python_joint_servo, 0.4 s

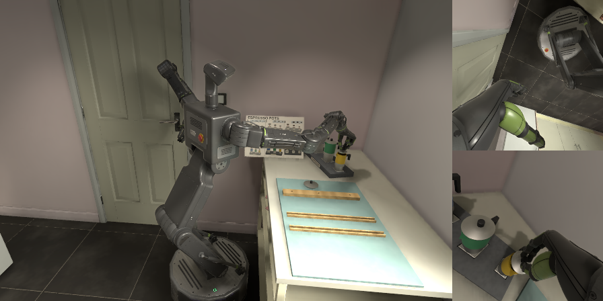R joints 80 33 -63 53 49 -71 37, 701 -335 174, 0 1 -100, 94 -34 0, 5, tips 14 36 124, 24 57 126, 6 55 123, -10 43 56, -22 42 51. L joints 16 134 -61 138 116 -70 31, 24 380 161, -88 -37 -30, -21 -25 94, 96, tips 15 12 123, 21 -106 124, 4 -106 125, -13 -107 122, -28 -104 102. Torso joints 456. Base. Camera -651 -1074 785, 53 74 -42, 82 -57 2
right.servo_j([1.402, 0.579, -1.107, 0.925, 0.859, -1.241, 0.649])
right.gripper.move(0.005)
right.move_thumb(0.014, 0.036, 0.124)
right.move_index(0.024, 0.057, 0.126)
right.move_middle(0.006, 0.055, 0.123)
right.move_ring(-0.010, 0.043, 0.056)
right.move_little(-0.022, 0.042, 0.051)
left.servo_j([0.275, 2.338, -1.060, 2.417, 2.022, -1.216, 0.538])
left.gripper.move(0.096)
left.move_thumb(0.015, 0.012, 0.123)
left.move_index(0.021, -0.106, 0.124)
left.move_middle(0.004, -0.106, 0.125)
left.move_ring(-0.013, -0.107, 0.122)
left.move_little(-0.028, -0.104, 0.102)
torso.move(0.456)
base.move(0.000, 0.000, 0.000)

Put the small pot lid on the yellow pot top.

right.servo_j([1.376, 0.577, -1.107, 0.921, 0.849, -1.214, 0.656])
right.gripper.move(0.000)
right.move_thumb(0.019, 0.046, 0.121)
right.move_index(0.022, 0.047, 0.122)
right.move_middle(0.006, 0.053, 0.122)
right.move_little(-0.022, 0.042, 0.050)
